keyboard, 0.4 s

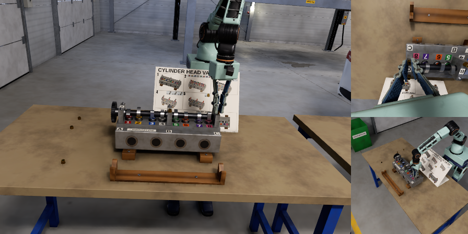R 195 384 1011, 0 100 0, -94 0 -34, 12. Base. Camera 1387, 3 39 92, 100 -7 0

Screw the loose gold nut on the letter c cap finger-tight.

> r1 e20 z15
